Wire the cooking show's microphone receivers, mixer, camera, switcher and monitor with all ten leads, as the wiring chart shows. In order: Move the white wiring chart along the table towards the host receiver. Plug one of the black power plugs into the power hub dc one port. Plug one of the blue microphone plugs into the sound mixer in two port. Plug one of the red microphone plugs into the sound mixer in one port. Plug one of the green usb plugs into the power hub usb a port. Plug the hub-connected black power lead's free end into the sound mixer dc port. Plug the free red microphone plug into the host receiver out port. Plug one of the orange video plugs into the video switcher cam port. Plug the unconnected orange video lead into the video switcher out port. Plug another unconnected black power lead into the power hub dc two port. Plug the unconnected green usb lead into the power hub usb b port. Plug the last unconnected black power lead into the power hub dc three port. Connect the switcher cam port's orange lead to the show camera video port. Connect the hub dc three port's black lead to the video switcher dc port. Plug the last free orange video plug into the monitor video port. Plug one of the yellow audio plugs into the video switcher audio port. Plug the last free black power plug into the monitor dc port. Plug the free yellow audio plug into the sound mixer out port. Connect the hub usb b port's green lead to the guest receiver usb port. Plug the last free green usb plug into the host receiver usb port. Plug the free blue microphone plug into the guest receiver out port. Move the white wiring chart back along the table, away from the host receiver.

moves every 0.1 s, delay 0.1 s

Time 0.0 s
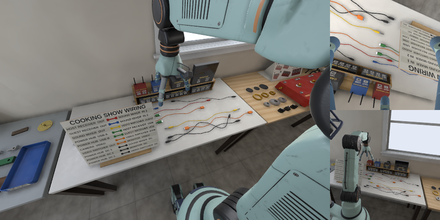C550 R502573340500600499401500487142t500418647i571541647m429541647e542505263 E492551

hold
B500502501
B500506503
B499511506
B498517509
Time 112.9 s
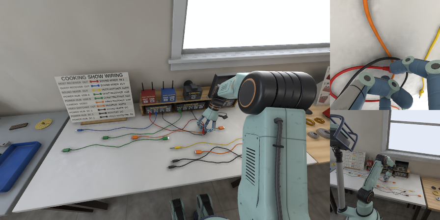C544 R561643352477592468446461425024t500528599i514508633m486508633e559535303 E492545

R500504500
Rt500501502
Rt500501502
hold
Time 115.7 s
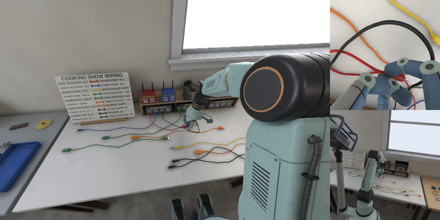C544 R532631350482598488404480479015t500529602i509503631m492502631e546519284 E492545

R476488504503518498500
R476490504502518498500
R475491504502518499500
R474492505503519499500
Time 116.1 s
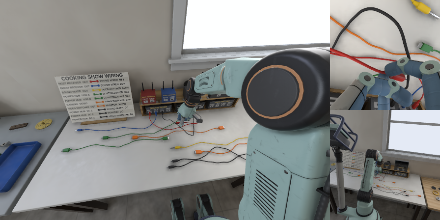C544 R521626352485599497401485506015t500529602i509503631m492502631e542517280 E492545

R474493504503519499500
R474493504503518500500
R473492505503518500500
R473492505503518500500
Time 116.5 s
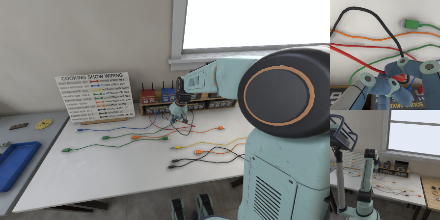C544 R510622354487599505406486532014t500528602i509503631m492502631e539516278 E492545

R474493504503518501500
R474493504503518502500
R473492505503518502500
R473493505503518502500
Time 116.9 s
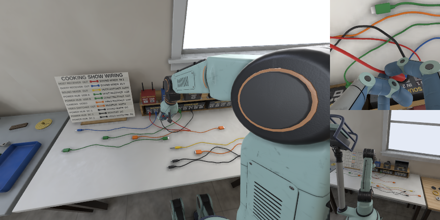C544 R498619357488598513419483556015t500529602i509503631m492502631e536516278 E492545

R473493505504518502500
R473493505504518502500
R473493505504518503500
R473492505504518504500
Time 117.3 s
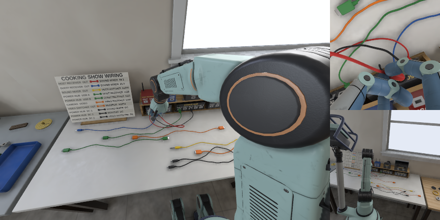C544 R486616359491597521438478575015t500528602i509503631m492502631e531517278 E492545

R474492504504518504500
R473492505504518504500
R474493506504518504500
R478495510504518505500
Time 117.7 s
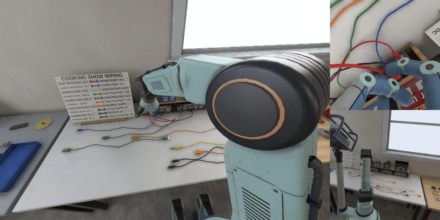C544 R474612362493595529462470587015t500529602i509504632m492501630e526519279 E492545

R485499515504516505500
R493504518504514504500
R499507518503511504500
R501505511502506502500
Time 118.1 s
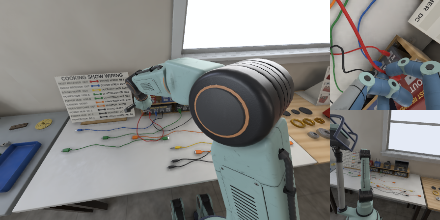C544 R469613369495593536485464592015t500529602i509505632m492501630e523523283 E492545

R501501504
hold
hold
hold
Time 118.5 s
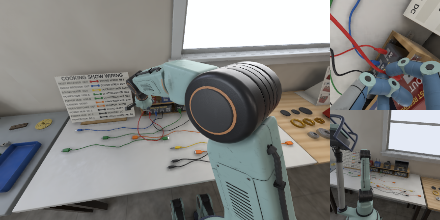C544 R469614371495593537488463592015t500528602i509505632m492501630e522523283 E492545

R500500499502495500500
R500500498504490500500
R500499498504488501500
R500499498504487501500
